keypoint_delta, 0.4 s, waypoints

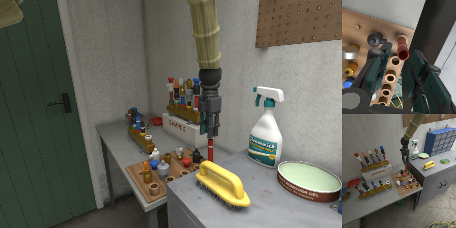R 147 276 677, 0 100 0, 51 0 -86, 34. Camera 449, -1 28 96, 100 4 0

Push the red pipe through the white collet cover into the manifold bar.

R506556497501500499501500499
